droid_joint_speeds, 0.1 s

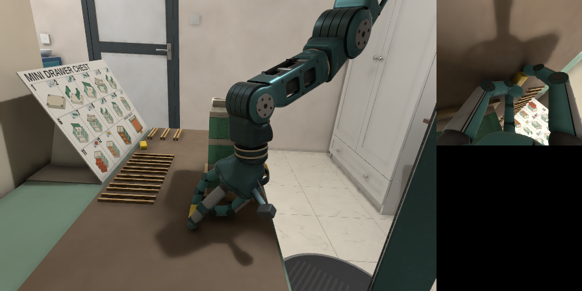R joints -76 29 42 4 -76 37, 236 463 21, 44 34 -83, 66 51 56, 46, tips 0 17 128, 33 19 153, -34 19 152. Torso joints 787. Base. Camera -42 783 345, 57 -73 -38, -77 -63 5

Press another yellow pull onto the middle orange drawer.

[0.00, -0.01, 0.02, 0.00, -0.01, 0.00, 0.76, 0.000, 0.007, -0.015, -0.088, -0.056, 0.001, 0.096, -0.061, 0.000, 0.000, 0.000, 0.000, 0.00]
